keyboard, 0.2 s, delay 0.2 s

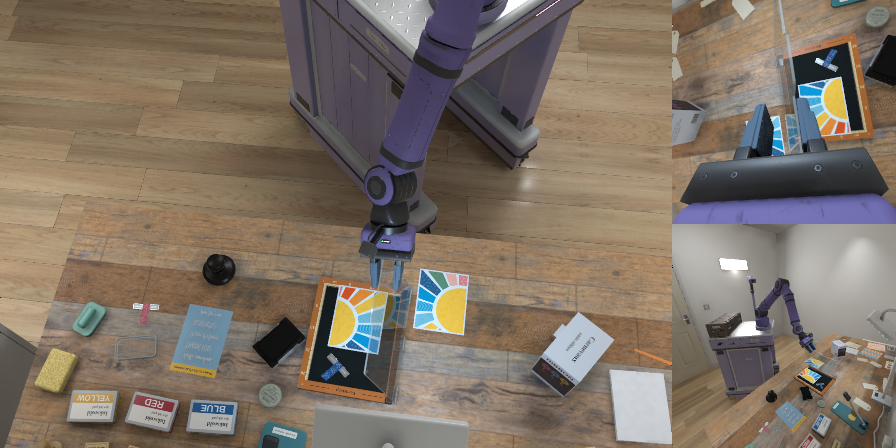R 40 1210 499, -5 71 -70, -98 12 19, 30. Camera 1417, -4 89 46, 100 5 0

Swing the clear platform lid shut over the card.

> a27 f22 w6 i1 q1 l6 z36
